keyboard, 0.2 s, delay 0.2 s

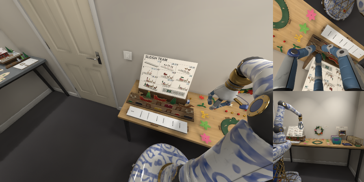R 426 465 314, 0 100 0, -96 0 28, 19, tips 0 -17 147, 15 9 147, -15 9 147. Base. Head 16 48. Camera 767, 0 74 67, 100 0 0

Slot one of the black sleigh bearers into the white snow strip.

> x1 B 23 42 0.0
